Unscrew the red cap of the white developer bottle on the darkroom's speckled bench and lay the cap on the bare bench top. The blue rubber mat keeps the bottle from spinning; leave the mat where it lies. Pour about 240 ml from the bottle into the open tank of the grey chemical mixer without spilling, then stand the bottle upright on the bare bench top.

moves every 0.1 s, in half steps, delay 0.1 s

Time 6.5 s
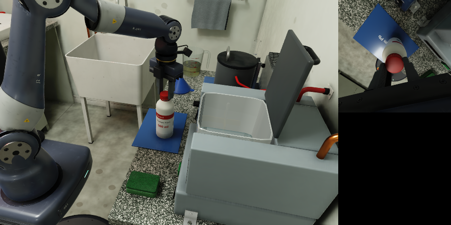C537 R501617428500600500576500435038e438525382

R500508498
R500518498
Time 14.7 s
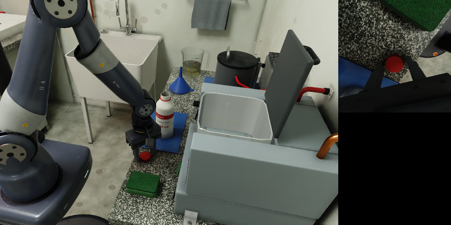C537 R485661396500600500418500442053e448528378

R482470513490496491515
R473470521486494486500
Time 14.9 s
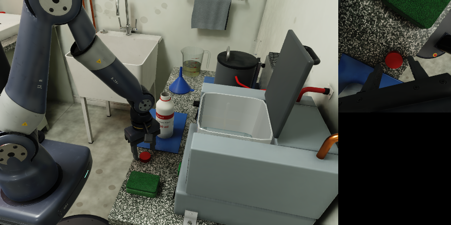C537 R484658397502600498419501441063e445527378

R464474528483494483518
R457478533478492479500
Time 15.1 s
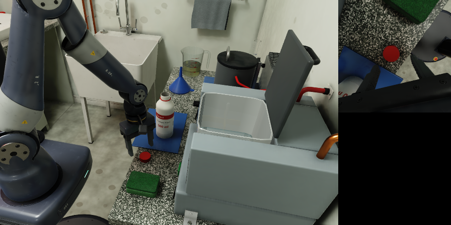C537 R480655399509599492421502439076e440525379

R453482536476492476517
R456484540476492476500
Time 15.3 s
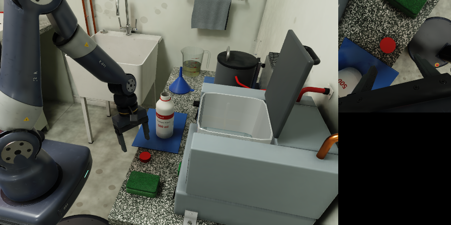C537 R476653403517597483423503436089e434524382

R458484539476490476516
R462482539477490473500
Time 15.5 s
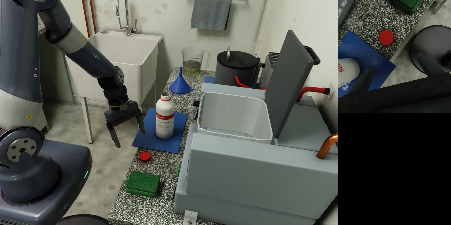C537 R471651408527593475426504433101e430523387

R474482539477492473500
R492482538476492476500
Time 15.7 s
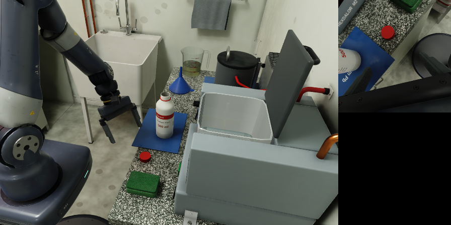C537 R467649412538587469429506430110e425524392

R514480538476492478500
R535480539476492476500
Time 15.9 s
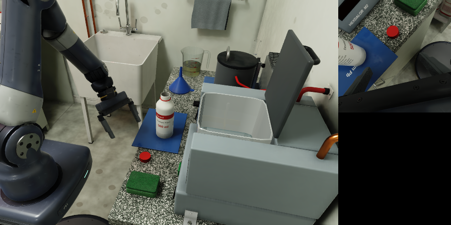C537 R467647417547580462432506427110e423526398

R547480539475492474500
R553480540476490476500
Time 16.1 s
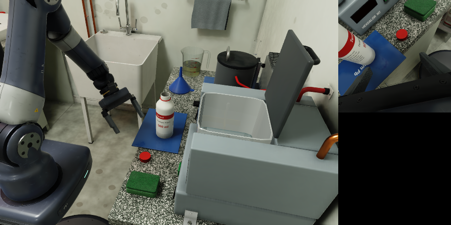C537 R472645421556571457434505425110e423530404

R555478540476490476500
R557478539476490476500
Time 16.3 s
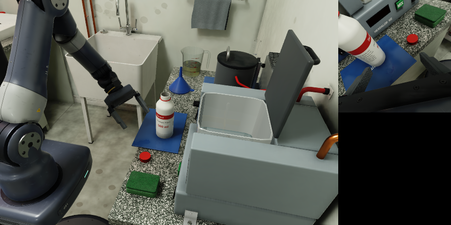C537 R477642426563561453438504422110e424534410

R553480536478492475500
R544482531480492479500
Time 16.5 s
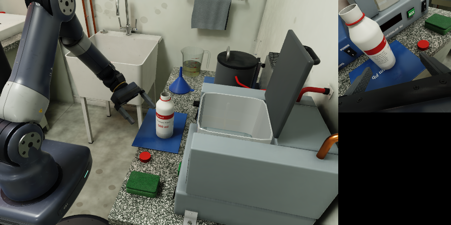C537 R483640431570551450441502419110e426538415

R532486523485494484500
R521492515490496489500
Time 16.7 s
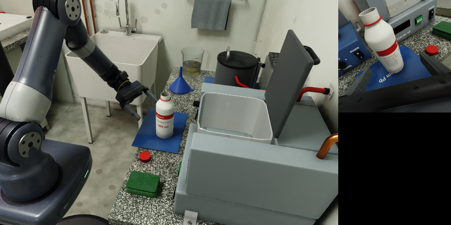C537 R488638434575542449443501418110e428542419

R511494508
hold
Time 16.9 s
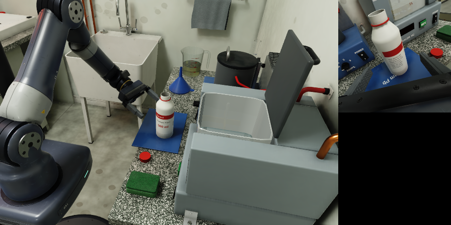C537 R490638436577538448444500417110e428545421

hold
hold
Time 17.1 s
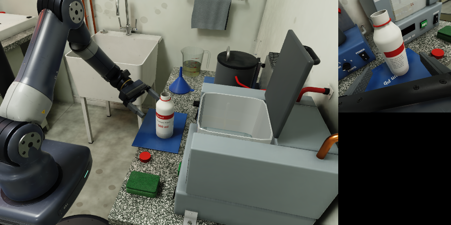C537 R490637436577538448444500417110e429545422

R507504493
R516508487500500500493
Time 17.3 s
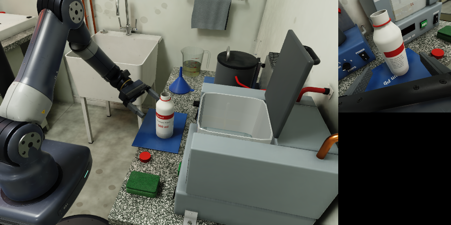C537 R490637436577538448444500417110e429545422

R529512477
R538516471500500498484
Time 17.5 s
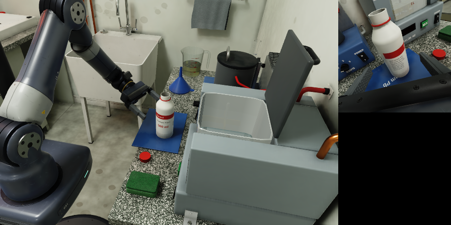C537 R492639434577538448444500417105e430545421

R543520468
R543520468500498500490
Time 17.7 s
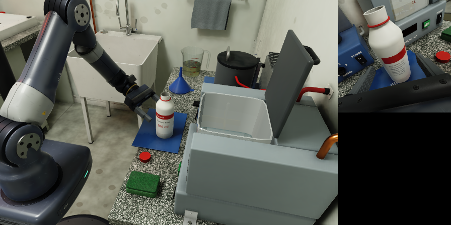C537 R497641431577537448444500417093e433546421

R538518471
R529514477
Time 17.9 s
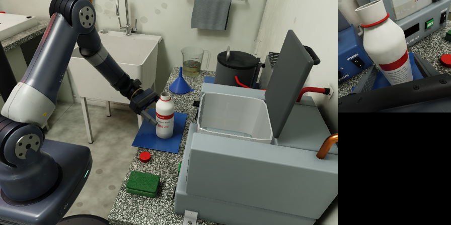C537 R502643428577537448444500417084e437548421

R518508485
R511504490
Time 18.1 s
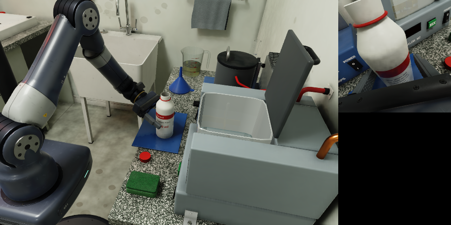C537 R505644426577537448444500417084e439548420

R505502495
hold
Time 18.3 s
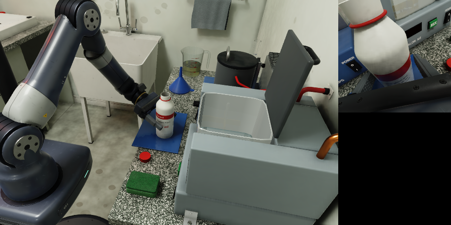C537 R506645425577537449444500417084e440549420

hold
R498498498500500500460
R498498498500500500460
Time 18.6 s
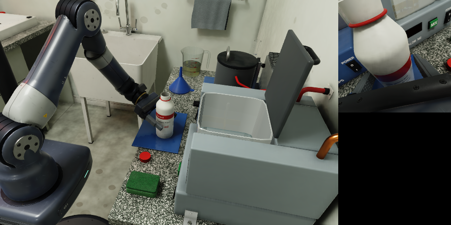C537 R506645425577537449445500417084e440549420

R500500498500500500460
R500500498500500500460
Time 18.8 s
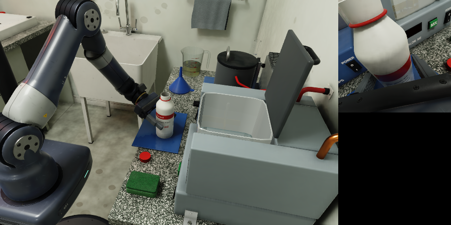C537 R506645425577537449445500417073e440549420

R497500496500502500460
R497500496500502500490
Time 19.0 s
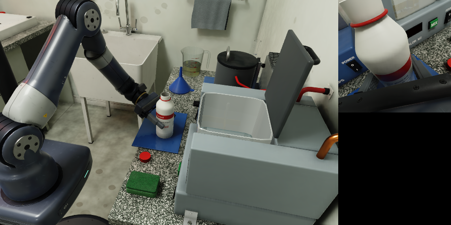C537 R506645425577537449445500417065e440549420

R497500496500500500490
R499500496500500500490
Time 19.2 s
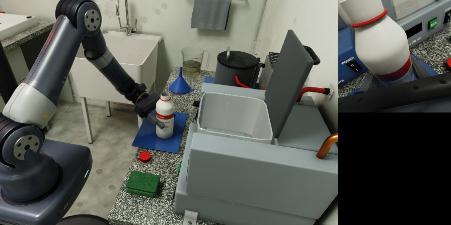C537 R506645425577537448444500417065e440549420

hold
hold
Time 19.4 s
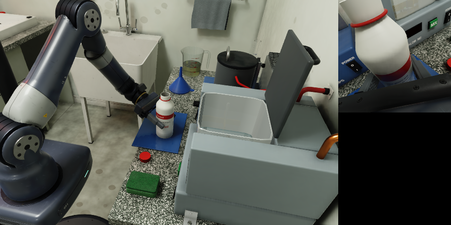C537 R506645425577537448444500417065e440549420

hold
hold
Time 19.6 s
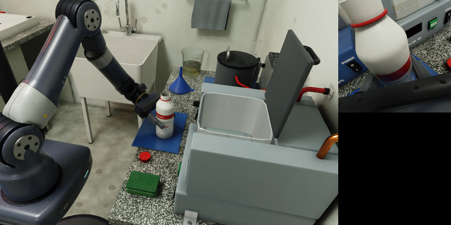C537 R506645425577537448444500417065e440549420

R499494496
R499486492498500502500
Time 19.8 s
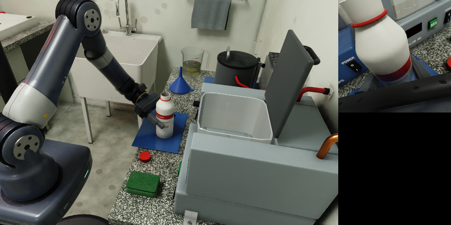C537 R506645425577537448444500417065e440549420

R501468484497502505500
R504450473493506507500
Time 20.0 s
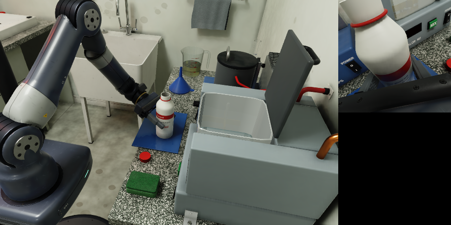C537 R506644425577538448444499417065e440548419

R503432459488508512500
R505422444484510515500
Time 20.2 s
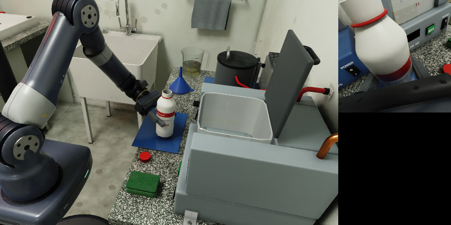C537 R506640422574539446443495418065e440545416

R507416434483512517500
R511414429481514519500
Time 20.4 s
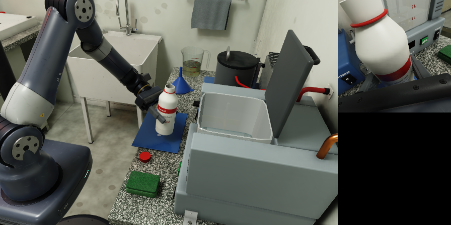C537 R507632416570540441440487421065e439539410

R510414427479514522500
R508414428479514522500
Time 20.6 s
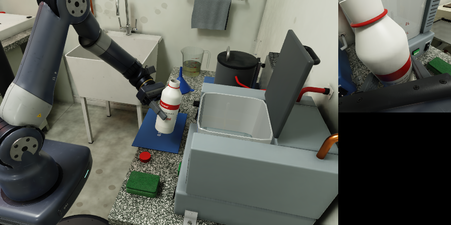C537 R508623409563541434438477425065e439534403

R508414428479514522500
R508412428479514522500
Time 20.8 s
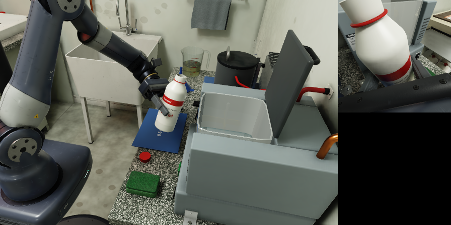C537 R510614401556541428436465431065e438530397

R508412428479514522500
R508412426477514522500
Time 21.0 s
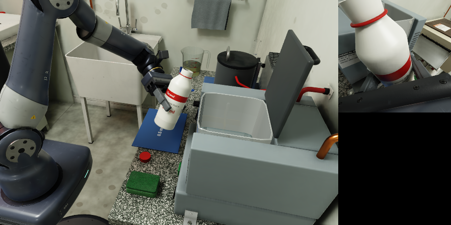C537 R511605393549539422437455437065e437528391

R508416426477514520500
R510422425479514520500
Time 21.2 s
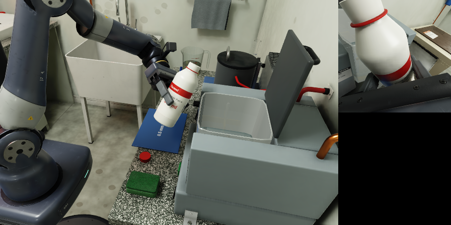C537 R512595385541537416438444445065e437526387

R511436419479514522500
R512450415479512522500
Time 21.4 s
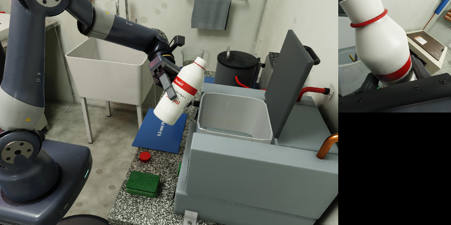C537 R513587377533533412440435453065e437525383

R511468421481510517500
R509482434486510514500
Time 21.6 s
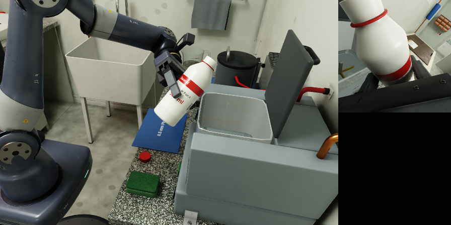C537 R515582367526528408444427461065e438524380

R506492450489508510500
R505496467493504505500
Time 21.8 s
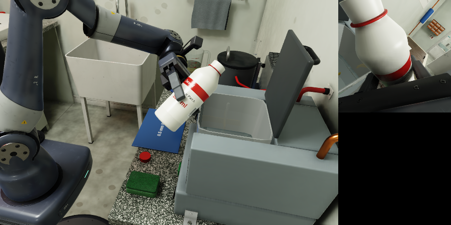C537 R516580360521525405447422468065e440524378

R500496486
R497496496
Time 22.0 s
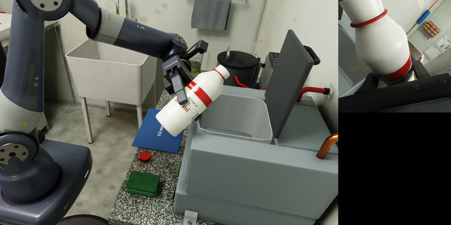C537 R517580356518522404448419471065e441525377

hold
hold
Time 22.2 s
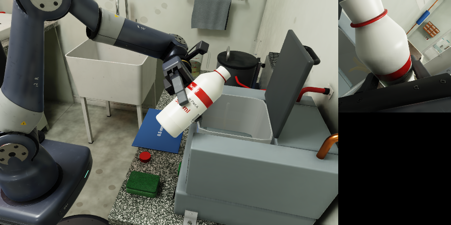C537 R517580356518522404448419471065e441525377

R495496497495500509500
R491494495491500518500
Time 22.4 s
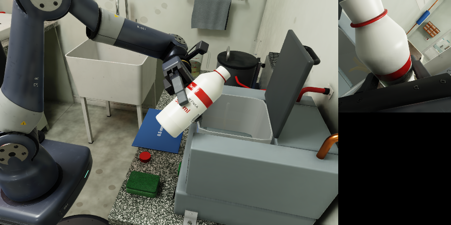C537 R517580356519522404448419471065e441525377

R489494494486500525500
R487496492483500529500
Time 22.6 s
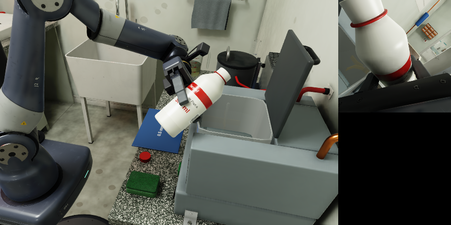C537 R516580355517520404454415474065e442525378

R489500492481500532500
R489504494481500532500
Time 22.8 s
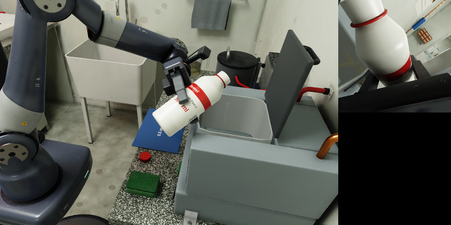C537 R515580355515516402463409479065e443526378

R493506495483500531500
R495506497483500531500
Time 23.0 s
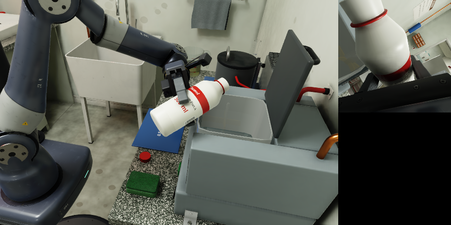C537 R514581354514510401475404486065e444527379

R498502498483500531500
R498494500484500527500
